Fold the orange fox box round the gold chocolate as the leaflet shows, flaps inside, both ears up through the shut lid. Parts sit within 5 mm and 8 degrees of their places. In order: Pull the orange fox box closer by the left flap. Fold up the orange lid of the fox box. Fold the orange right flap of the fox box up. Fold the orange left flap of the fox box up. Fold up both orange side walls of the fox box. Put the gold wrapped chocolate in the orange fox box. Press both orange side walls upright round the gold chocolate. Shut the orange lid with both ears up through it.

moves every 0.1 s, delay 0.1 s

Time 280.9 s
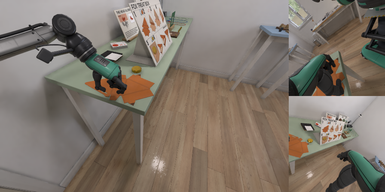C545 R560499317500600500492500600096t515488623i521606624m504606625r487607622l472604602e615504254 L473570326500600500402500522025t516481607i516425607m506457574r490460566l478461559e398532271

hold
hold
Rt518509502i501507497m500503500r500501500
Rt548539497i502520490m500516497r499508497l499502499
Rt558569479i504529482m500529491r498521491l496506496
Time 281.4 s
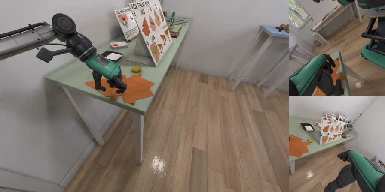C545 R560499317500600500492500600096t527493625i522609623m504609625r487608621l472604602e615504254 L473570326500600500402500522025t516481607i516425607m506457574r490460566l479461560e398532271

Rt534586459i505530476m500536482r497525487l492512490
Rt496576457i503518483m501528481r496525482l491514488
Rt481546472m501514489r497516487l492513487
Rt484518490i500503496m500505495r499506494l496505495
Rt493502501i497493507m499494505r500498501l499502497
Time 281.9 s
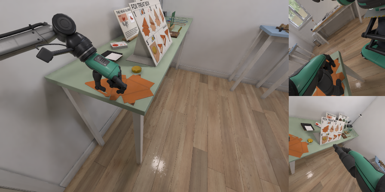C545 R560499317500600500492500600034t567596577i526640602m505651605r483641602l462619590e615504254 L473570326500600500402500522025t516481607i516425607m506457574r490460566l479461560e398532271

Rt495488509i491463523m499460520r501475516l500492507
Rt488474512i491431525m500412507r504427514l505458517
Rt478462507i496424512m502408469r506407477l514426498
Rt468457497i500451500m503442453r506434450l515434468
Rt477469495i501479497m502482468r503476457l504464460
